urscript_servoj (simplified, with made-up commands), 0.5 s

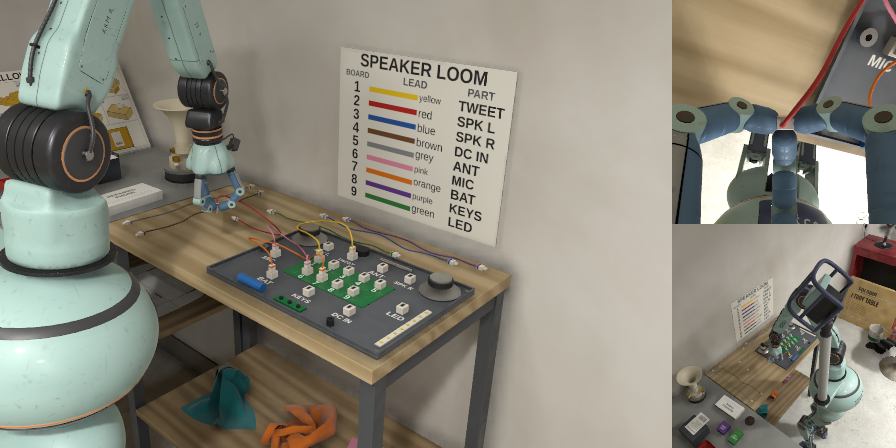R joints -17 20 132 -5 20 124, 346 108 104, 5 1 -100, -21 -98 -2, 6, tips 0 -13 133, 12 7 133, -5 3 129. Torso joints 306. Base. Camera -412 -900 603, 69 61 -39, 67 -74 2
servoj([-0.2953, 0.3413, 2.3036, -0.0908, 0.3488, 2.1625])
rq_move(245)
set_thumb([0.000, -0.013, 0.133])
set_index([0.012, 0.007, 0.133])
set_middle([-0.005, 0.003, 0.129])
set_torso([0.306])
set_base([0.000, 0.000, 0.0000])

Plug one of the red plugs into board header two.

servoj([-0.3797, 0.5595, 2.3769, -0.3609, 0.1180, 2.7857])
rq_move(255)
set_thumb([0.000, -0.002, 0.125])
set_index([-0.002, -0.003, 0.121])
set_middle([0.000, 0.001, 0.127])
set_base([0.000, 0.000, -0.0004])
